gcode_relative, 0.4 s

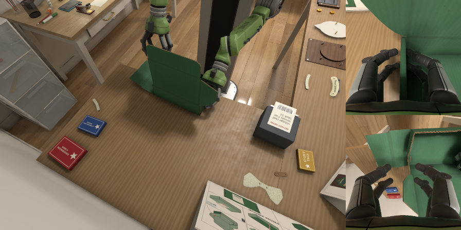R 437 -142 957, 30 -3 -95, 9 100 0, 51, tips 19 -34 147, 18 33 146, -18 32 147, -18 -33 146. L 521 111 839, 80 -8 -60, -10 -99 0, 15, tips 18 12 146, 18 -19 145, -18 -15 146, -18 15 145. Base. Camera 946 219 1463, -45 -27 -85, -44 90 -6

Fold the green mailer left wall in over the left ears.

T1 G91 G1 X33.1 Y-23.5 Z-2.7 A0.0 B0.0 C0.0 S50.9
T2 G91 G1 X0.0 Y0.4 Z3.5 A0.0 B0.0 C0.0 S9.2
T2 M100 (thumb) 0.0 -5.6 -2.7
T2 M100 (index) 0.0 7.8 -2.6
T2 M100 (middle) 0.0 7.9 -3.5
T2 M100 (ring) 0.0 -8.7 -3.0
